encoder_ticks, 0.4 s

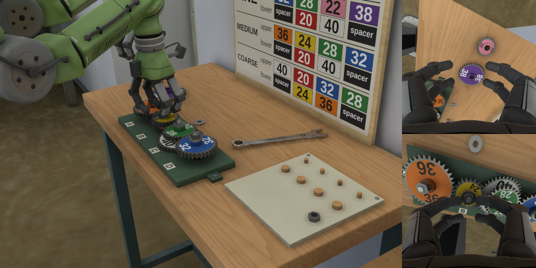R joints -26 -24 56 73 131 133 -129, 399 -41 61, 0 0 -100, 28 -96 0, 21, tips 18 -19 131, 18 18 131, -18 18 130, -18 -18 130. L joints 6 -11 51 73 120 147 -44, 479 240 105, 0 0 -100, 93 36 0, 55, tips 18 35 135, 18 -36 135, -18 -35 135, -18 35 135. Torso joints 809. Base. Camera 92 -864 466, 39 79 -47, 88 -47 -7
1750,1770,2687,2882,3540,3558,579,21,18,-19,131,18,18,131,-18,18,130,-18,-18,130,2116,1923,2626,2875,3418,3722,1545,55,18,35,135,18,-36,135,-18,-35,135,-18,35,135,809,0,0,2048

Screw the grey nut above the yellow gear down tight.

1749,1771,2687,2883,3538,3561,587,11,18,-14,131,18,13,131,-18,13,130,-18,-13,130,2116,1923,2626,2875,3418,3722,1545,55,18,35,135,18,-36,136,-18,-35,135,-18,35,135,809,0,0,2048
